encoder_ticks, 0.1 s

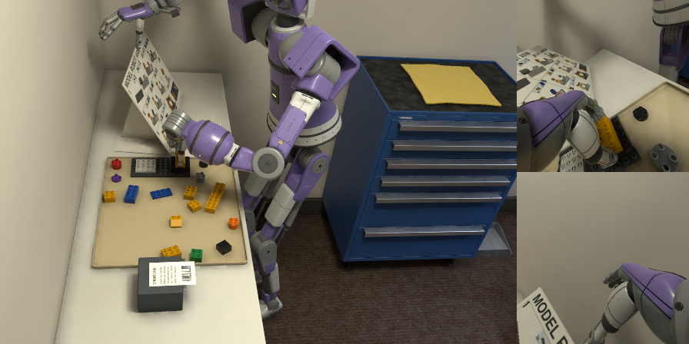R joints 1 113 18 132 47 -46 79, 475 -274 1206, 39 0 -92, 92 0 39, 96, tips 15 -12 123, 21 106 124, 4 106 125, -13 107 122. L joints 51 23 -48 97 74 -86 -58, 376 0 915, 0 0 -100, 33 94 0, 58, tips 15 -9 124, 23 -82 125, 7 -82 125, -10 -43 56. Torso joints 508. Base. Camera 905 1318 1990, -42 -66 -62, -88 46 11
2054,3334,2248,3554,2587,1525,2951,96,15,-12,123,21,106,124,4,106,125,-13,107,122,2633,2307,1502,3150,2891,1073,1392,58,15,-9,124,23,-82,125,7,-82,125,-10,-43,56,508,0,0,2048

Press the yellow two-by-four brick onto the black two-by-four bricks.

2053,3335,2248,3552,2587,1527,2950,96,15,-12,123,21,106,124,4,106,125,-13,107,122,2627,2304,1497,3135,2886,1082,1378,42,17,-48,115,22,-63,122,6,-64,120,-10,-43,57,508,0,0,2048
